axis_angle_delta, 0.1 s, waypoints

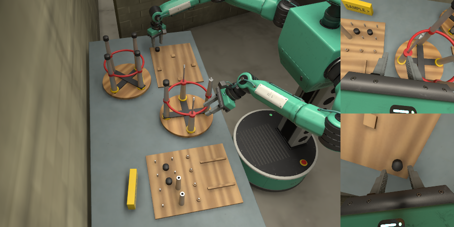R 661 -605 55, 0 0 -100, 92 40 0, 47. L 633 105 230, 68 -17 -71, -24 -97 0, 41. Base. Camera 1021 787 1172, -19 -59 -79, -95 30 0

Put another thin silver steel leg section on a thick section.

right position: 0.0 -0.1 0.0; rotation: -0.17 -0.04 -0.99 0.8
left position: 4.7 4.8 -2.0; rotation: 0.01 0.07 1.00 2.4; gripper: 4.4
base: 0.0 0.0 0.0
